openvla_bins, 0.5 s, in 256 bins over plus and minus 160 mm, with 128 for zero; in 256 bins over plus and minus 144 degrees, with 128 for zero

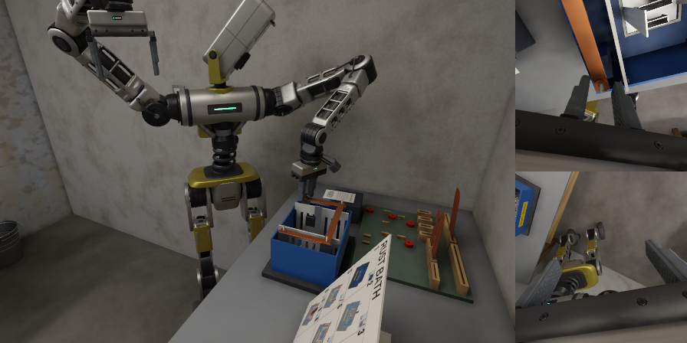R -300 -234 652, 2 92 39, -96 13 -25, 110. L 161 76 925, -3 89 46, -82 24 -51, 29. Base. Camera 601, -2 -92 -39

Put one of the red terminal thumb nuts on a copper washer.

128 128 128 128 128 128 255 128 104 117 127 128 127 68 128 128 128
